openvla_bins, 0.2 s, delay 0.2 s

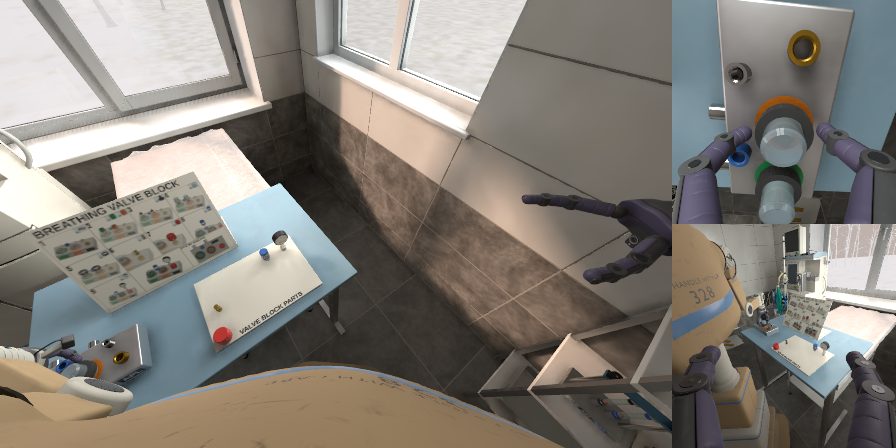R 322 10 321, -98 7 19, 8 -70 71, 126, tips 0 -74 146, 0 74 147. L -629 365 546, 0 62 78, 67 58 -46, 66, tips 0 42 146, 0 -41 147. Base. Camera 728, 0 -62 -78

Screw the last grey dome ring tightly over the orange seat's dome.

128 128 128 128 128 128 255 128 128 128 128 128 128 129 128 128 128 76 62 135 128 128 128 128 128 128 128 128 128
